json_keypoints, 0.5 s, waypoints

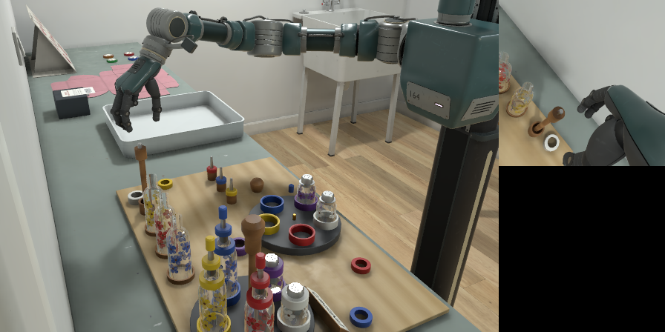R 728 -225 230, -1 0 -100, 94 33 -1, 61, tips 15 9 125, 23 85 126, 6 85 125, -10 40 66, -22 39 59. Base. Camera 930 747 621, -39 -79 -47, -90 44 0
{"arm": {"points": [729.7, -225.0, 350.0, 689.9, -238.1, 230.5, 766.3, -211.4, 229.5], "thumb": [15.0, 8.9, 124.7], "index": [23.3, 85.0, 125.7], "middle": [6.1, 84.7, 125.5], "ring": [-9.7, 40.3, 65.7], "little": [-21.5, 39.3, 59.4]}, "base": [0.0, 0.0, 0.000]}

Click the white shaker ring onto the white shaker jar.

{"arm": {"points": [759.5, -243.4, 237.6, 719.3, -250.4, 117.8, 799.3, -238.1, 117.5], "thumb": [15.0, 8.7, 124.7], "index": [23.2, 85.2, 125.7], "middle": [6.1, 84.5, 125.4], "ring": [-9.8, 40.0, 64.9], "little": [-21.5, 38.8, 59.6]}, "base": [0.1, -0.7, 0.001]}
